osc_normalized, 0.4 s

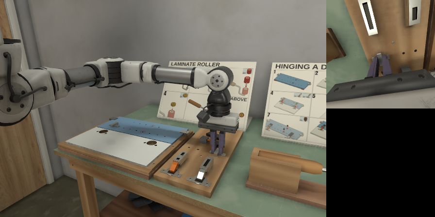R 659 -325 16, 0 0 -100, -1 100 0, 12. Base. Camera 65 -495 344, 81 50 -30, 51 -86 -4

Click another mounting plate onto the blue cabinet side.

[0.001, 0.003, 0.054, 0.000, 0.000, 0.000, 1.00, 0.000, 0.000, 0.000]
